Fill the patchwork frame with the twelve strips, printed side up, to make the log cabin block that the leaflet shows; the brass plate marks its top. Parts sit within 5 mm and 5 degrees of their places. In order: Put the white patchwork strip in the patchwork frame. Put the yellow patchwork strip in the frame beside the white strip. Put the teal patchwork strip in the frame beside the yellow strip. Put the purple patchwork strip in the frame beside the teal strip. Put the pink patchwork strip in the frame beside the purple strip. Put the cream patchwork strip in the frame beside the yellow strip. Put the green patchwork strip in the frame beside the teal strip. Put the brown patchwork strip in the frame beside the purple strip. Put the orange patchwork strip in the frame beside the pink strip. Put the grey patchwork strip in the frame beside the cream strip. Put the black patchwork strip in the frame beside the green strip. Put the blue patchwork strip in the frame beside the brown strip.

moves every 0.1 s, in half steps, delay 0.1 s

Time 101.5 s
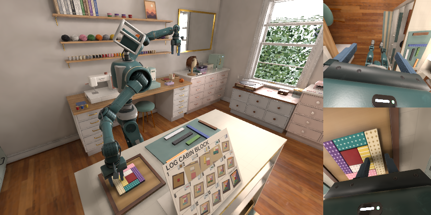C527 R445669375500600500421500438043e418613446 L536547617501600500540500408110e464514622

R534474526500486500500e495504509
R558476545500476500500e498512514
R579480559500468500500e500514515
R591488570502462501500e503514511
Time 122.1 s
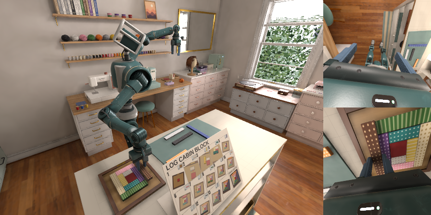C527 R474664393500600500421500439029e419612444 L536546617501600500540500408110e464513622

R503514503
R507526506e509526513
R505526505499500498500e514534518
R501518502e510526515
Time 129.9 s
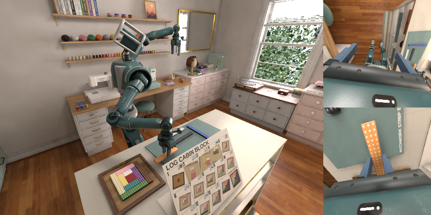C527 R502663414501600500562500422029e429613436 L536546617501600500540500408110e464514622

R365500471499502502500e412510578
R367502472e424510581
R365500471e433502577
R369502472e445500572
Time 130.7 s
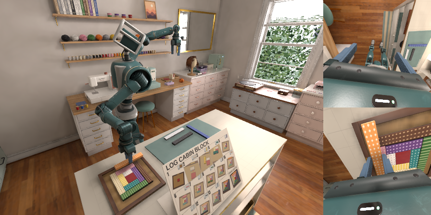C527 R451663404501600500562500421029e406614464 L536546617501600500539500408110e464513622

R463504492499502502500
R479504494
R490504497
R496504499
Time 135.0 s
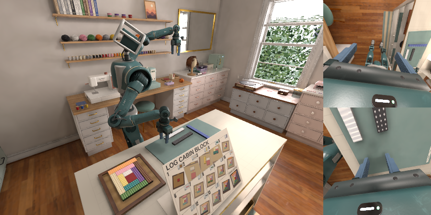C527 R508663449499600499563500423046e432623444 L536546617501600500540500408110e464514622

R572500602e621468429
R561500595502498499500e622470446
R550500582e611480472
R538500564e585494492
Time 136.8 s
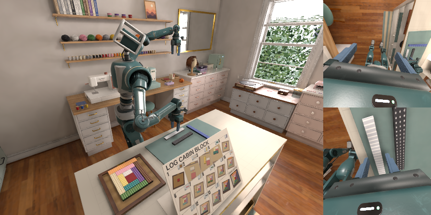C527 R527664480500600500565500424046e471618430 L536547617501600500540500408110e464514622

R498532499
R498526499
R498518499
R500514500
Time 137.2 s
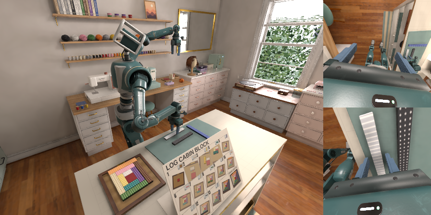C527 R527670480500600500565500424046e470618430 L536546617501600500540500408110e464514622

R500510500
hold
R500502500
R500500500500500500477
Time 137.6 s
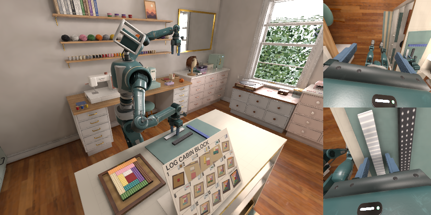C527 R527672479500600500565500424046e469619430 L536546617501600500540500408110e464514622

R500500500
hold
hold
hold
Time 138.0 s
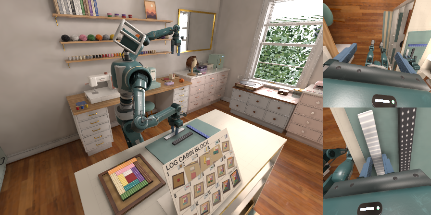C527 R527672479500600500565500424029e469619430 L536546617501600500540500408110e464514622

hold
R500490500500500500493
R500478500500500500504
R499470496
R495468488500504500500
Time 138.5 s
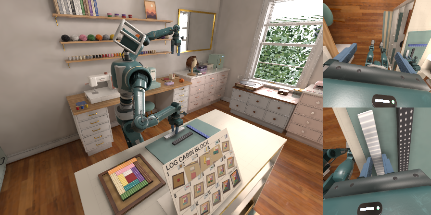C527 R527668479500600500565500424029e470618430 L536547617501600500540500408110e464514622

R487472472499510502500
R480478453499516502500e450492493
R468484429500524500500e420492497
R456490409500532500500e398488501
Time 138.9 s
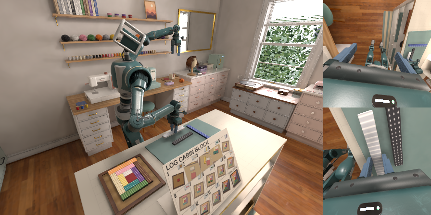C527 R522663470500600501556500417029e459615428 L536547617501600500540500408110e464514622

R447496397498538499500e389486511
R443500391498540501500
R437502389498542501500
R436500391498542501500e410498542
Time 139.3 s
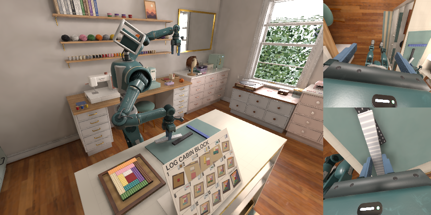C527 R510662447500600501530501405029e436612432 L536546617501600500540500408110e464514622

R434500393498542499500e423512554
R429502396500542500500e435504549
R426504399499542502500e449512548
R424504400499540502500e463514544
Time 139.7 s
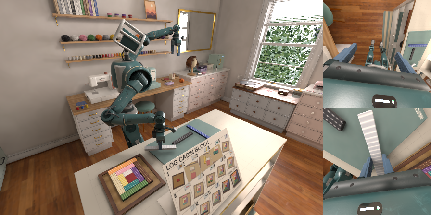C527 R497662428500600500503500400029e424613440 L536546617501600500540500408110e464514622

R421504404499542502500e469504531
R418502405499542502500e472492519
R418502407498542499500e478488513
R415502408498542499500e490502514
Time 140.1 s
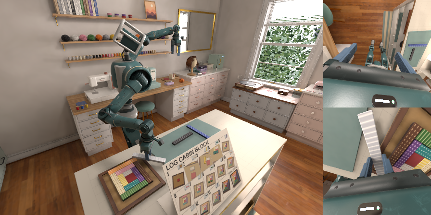C527 R478662404500600500469501405029e416613448 L536546617501600500540500408110e464514622

R412502412499542502500e501512511
R411502416499540502500e502504501
R409502417499540502500e498488491
R406500418499540502500e500482484
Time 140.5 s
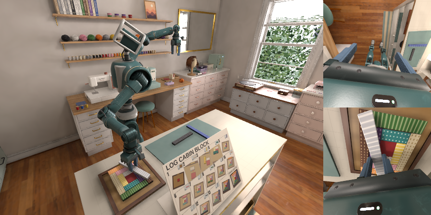C527 R459662386500600501442501419029e416613448 L536546617501600500540500408110e464514622

R416500429498536501500
R427502441498530501500e511494484
R444504456499522502500e518506486
R459506468500518500500e516504488
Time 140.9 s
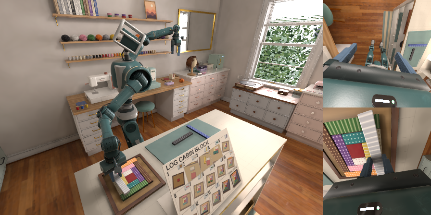C527 R443663373500600500425500434029e418611444 L536546617501600500540500408110e464514622

R474506481500512500500
R485504488499506502500
R493504494
R497502497
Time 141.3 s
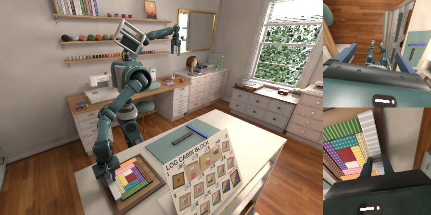C527 R438664370500600500421500439029e419611443 L536546617501600500540500408110e464514622

R500502500
R500502500
hold
hold
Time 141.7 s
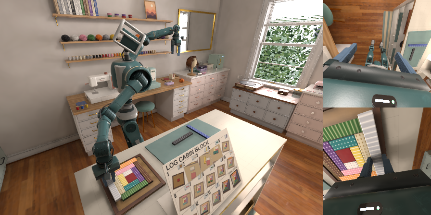C527 R438664370500600500421500439029e419611443 L536546617501600500540500408110e464514622

hold
R502514501499502498500
R502526501
R499526502
R500516500
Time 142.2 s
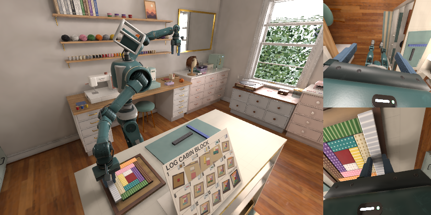C527 R438668370501600500420500439029e420612443 L536546617501600500540500408110e464514622

R501510502
R503508503
hold
R502502501
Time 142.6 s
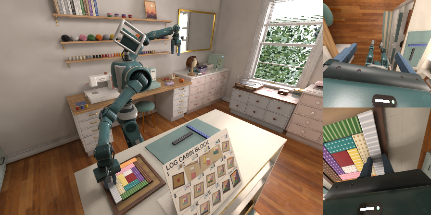C527 R439670370501600500420500439029e420613444 L536546617501600500540500408110e464514622

R502504501
R500506500
R500504500
R500502500500500500514
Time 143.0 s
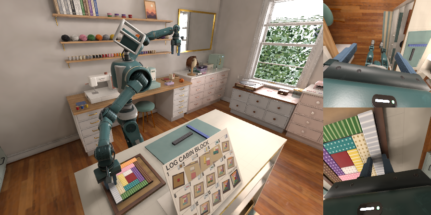C527 R439671370501600500420500439029e420613444 L536546617501600500540500408110e464514622

hold
hold
hold
hold
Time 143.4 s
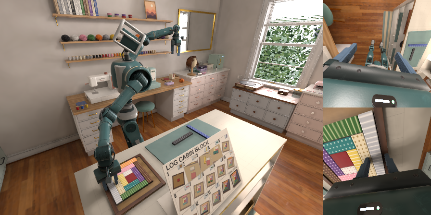C527 R439671370501600500420500439043e420613444 L536546617501600500540500408110e464514622

hold
R501492502
R505484505500498500503
R519476515500492500500e493504511
R535474532500484500500e491510518
R558476553500474500500e486514527
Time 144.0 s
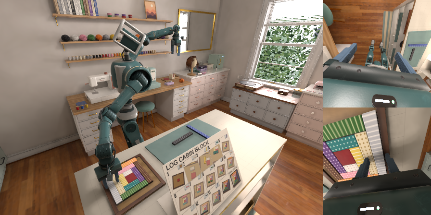C527 R441668372501600500422500438046e419613445 L536546617501600500540500408110e464514622

R576482572500466500500e485516531
R591486585500458500500e492520529
R599490591502454501500e498520524
R601496594502454499500e506520516
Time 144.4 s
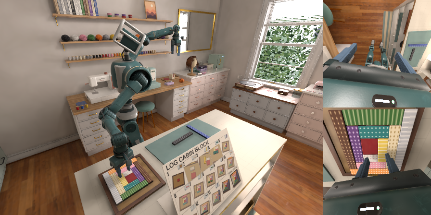C527 R458663388500600499443499418046e416618452 L536546617501600500540500408110e464514622

R601500594502454499500e510518509
R601500594502454499500e518518501
R602500596502454501500e527518493
R601500594500454500500e533516484
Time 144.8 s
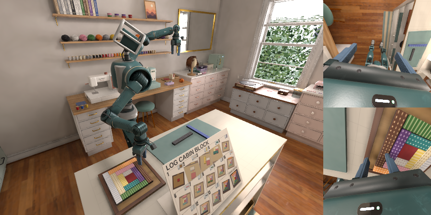C527 R480663409500600499473500404046e420622453 L536546617501600500540500408110e464513622

R601500594501452498500e544516477
R601498594502454499500e548500455
R601498594502454501500e559492444
R601500594502454501500e574492441
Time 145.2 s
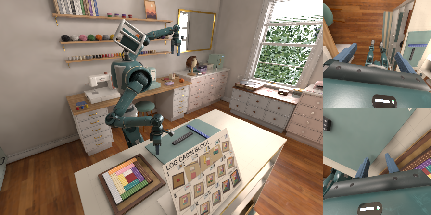C527 R498663426500600499503499400046e427623448 L536546617501600500540500408110e464514622

R601500594502454499500e592486438
R601500594501454498500e606472431
R597500593501456498500e620472441
R589500584502460499500e619484466
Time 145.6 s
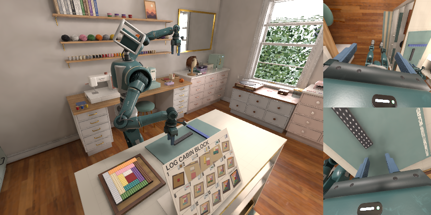C527 R519663446500600499536499407046e446619434 L536546617501600500540500408110e464514622

R578500571502464501500e606492485
R561498556502472499500
R545498541502480499500
R530500527502488499500
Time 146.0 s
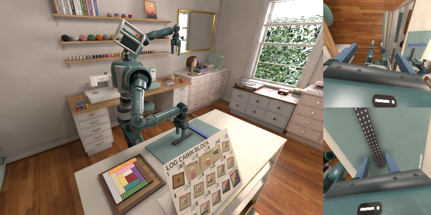C527 R536663462500600500559500419046e468617429 L536547617501600500540500408110e464513622

R519500515500492500500
R509500506
R503500503
hold
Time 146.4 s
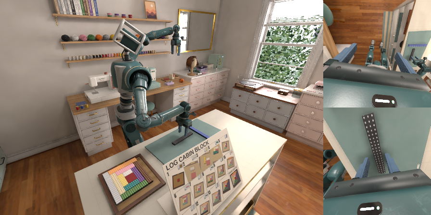C527 R540663466500600500565500424046e475616429 L536546617501600500540500408110e464513622

hold
hold
R502512501
R504524501
R504532501
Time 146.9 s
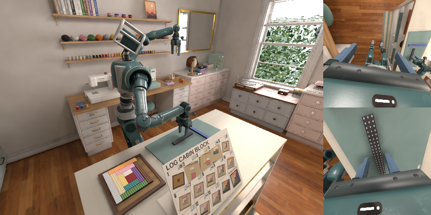C527 R540664466500600500564500424046e475616430 L536546617501600500540500408110e464513622

R502530501
R499524502
R499518502
R500514500
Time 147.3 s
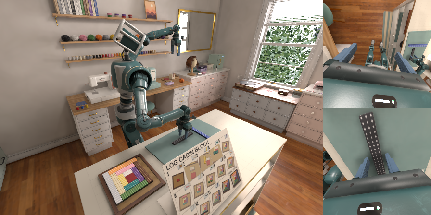C527 R540671466500600500564500423046e474618431 L536546617501600500540500408110e464514622

R502508501
R500504500
hold
R500500500500498500478
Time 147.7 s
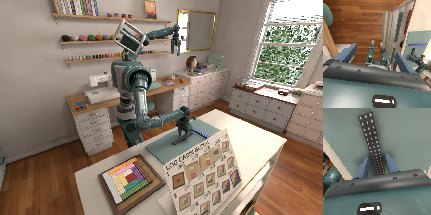C527 R541672466500600500564500423046e474618431 L536546617501600500540500408110e464514622

R500500500
R500502500
hold
hold
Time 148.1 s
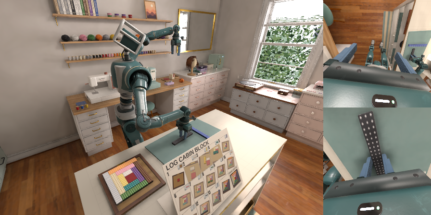C527 R541672466500600500565500424029e474618431 L536546617501600500540500408110e464513622

hold
R500502500500500500493
R500502500500500500504
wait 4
R500490500
R501478498
R497470495
R493468488
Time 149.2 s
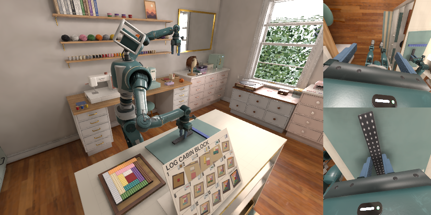C527 R540668466500600500565500424029e474617430 L536547617501600500540500408110e464514622

R481472470500502500500e471494492
R469478452
R455486430500502500500
R444490410
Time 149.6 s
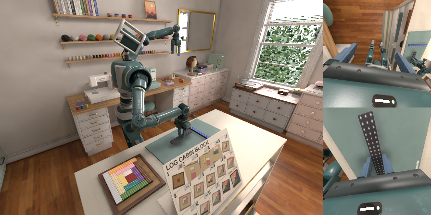C527 R534663456500600500564500424029e464615428 L536547617501600500540500408110e464513622

R433496395499502502500e402488500
R429498387
R428502385498502499500
R426502382498502499500e422494520
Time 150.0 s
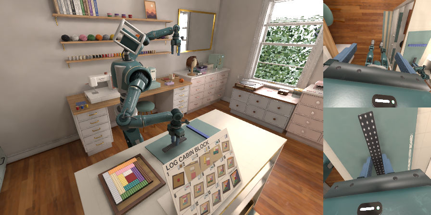C527 R520662433500600501564500423029e444611428 L536546617501600500540500408110e464513622

R426502384e434506528
R427502387499502502500e450502524
R427502387e465506522
R425502386499502502500e474500514
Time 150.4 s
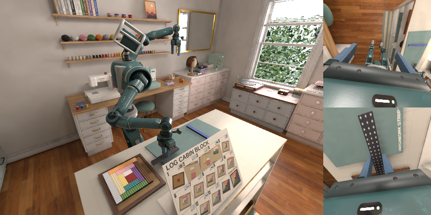C527 R504662408500600500563500422029e433612434 L536546617501600500540500408110e464514622

R427502387e487504509
R428502385e498498501
R427502387500502500500e505490491
R431502390e518494486
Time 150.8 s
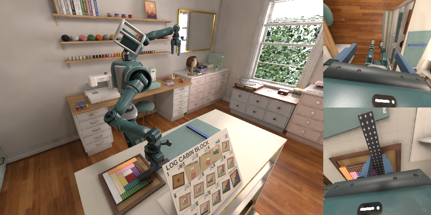C527 R490662387500600501562500422029e431612435 L536546617501600500540500408110e464514622

R438502400498502501500e523494484
R447504413498502501500e525484478
R458504433e520480479
R470504450e523490485
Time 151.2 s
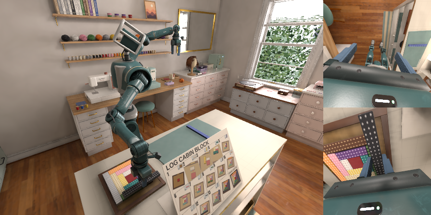C527 R477663367500600500561500421029e435609431 L536546617501600500540500408110e464514622

R484504469e523502492
R492506483e518506496
R496506493
R497504495
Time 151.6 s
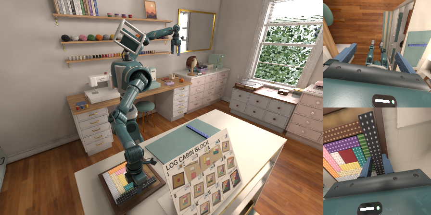C527 R473664360500600500561500421029e439608428 L536547617501600500540500408110e464513622

hold
hold
hold
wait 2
R502514499
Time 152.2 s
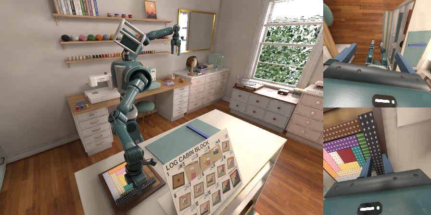C527 R473664360500600500561500421029e440608428 L536546617501600500540500408110e464513622

R505524497
R505524497
R502516499
R498510501
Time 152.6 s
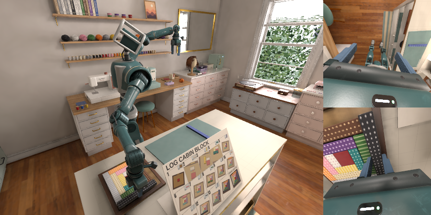C527 R474668360500600500561500421029e441609428 L536546617501600500540500408110e464513622

R497508503
hold
R499504502
R499504502
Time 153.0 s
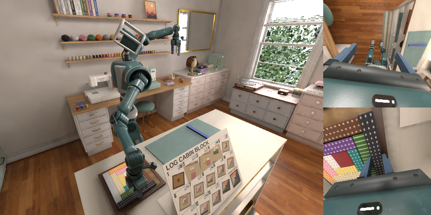C527 R474670360500600500561500421029e441609429 L536546617501600500540500408110e464513622

R500506500
R500504500
R500502500501500498514
hold
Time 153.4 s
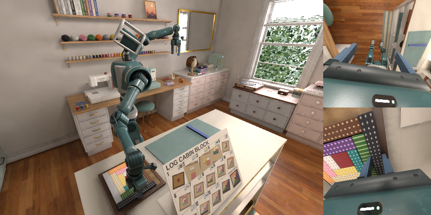C527 R474670360500600500561500421030e441610429 L536546617501600500540500408110e464513622

R500500500500500500500
hold
hold
hold
R502492501
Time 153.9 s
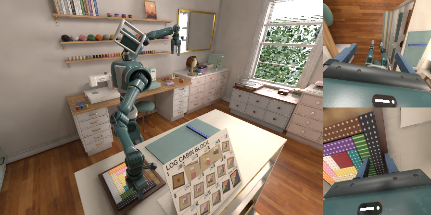C527 R474671360500600500561500421043e441610429 L536546617501600500540500408110e464513622

R505482505500502500503
R514476518500508500500
R528474535500514500500e488516515
R547476556500520500500e490528522
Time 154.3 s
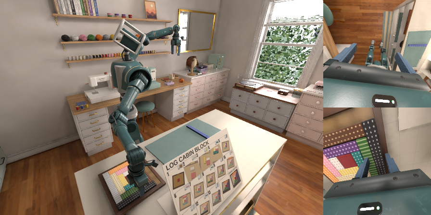C527 R477666364500600500556499417046e439611430 L536546617501600500540500408110e464513622

R564482576500528500500e495536526
R575488589502534501500e503540528
R580492594502536501500
R583496597500536500500e510526517
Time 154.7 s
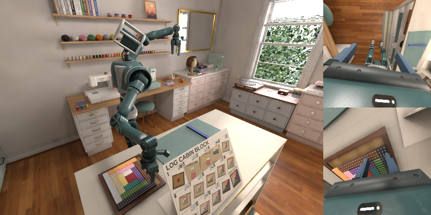C527 R492663382500600500536500407046e439619436 L536546617501600500540500408110e464514622

R583498599500536500500e509512506
R583500599501536498500e513502497
R585500600502538499500e522498489
R585500600502538501500e531494484
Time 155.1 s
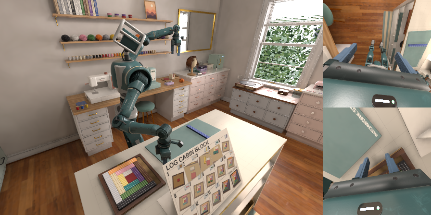C527 R507662400500600499513499401046e441620437 L536546617501600500540500408110e464514622

R583500597502536501500e541494480
R583500597501536498500e550490476
R585500600501536498500e560490477
R583500599502536501500e571484476
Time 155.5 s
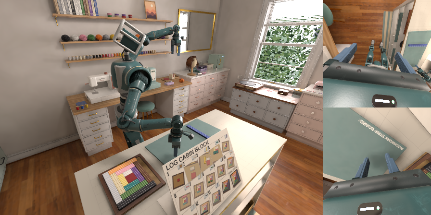C527 R525663421500600499486499401046e449619433 L536546617501600500540500408110e464514622

R583500599502538501500e581492485
R582500601501538498500e589504499
R584500602501538498500e597494502
R585500600502536501500e603492509
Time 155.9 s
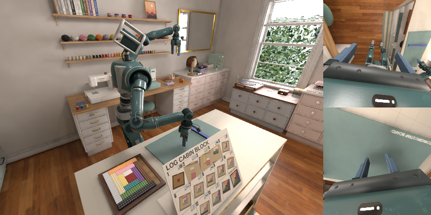C527 R542663443500600499460499408046e466618430 L536546617501600500540500408110e464514622

R583500597502536501500
R585498600501536498500
R583498599501536498500e599506548
R575500591501532498500
